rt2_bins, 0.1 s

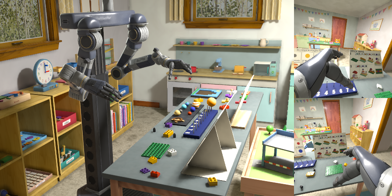R 310 -322 1024, 33 61 -72, 94 -25 22, 96, tips 15 -12 123, 21 106 124, 4 106 125, -13 107 122, -28 104 102. L 401 152 1052, 53 -62 -57, -85 -36 -39, 96, tips 15 12 123, 21 -106 124, 4 -106 125, -13 -107 122, -28 -104 102. Base. Camera 1348 -1513 1444, -56 79 -27, 82 57 -3

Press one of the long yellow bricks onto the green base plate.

0 128 128 119 128 128 128 0 128 128 128 128 128 128 128 128 128 128 128 128 128 128 128 128 128 119 128 128 128 0 128 128 128 128 128 128 128 128 128 128 128 128 128 128 128 128 128 128
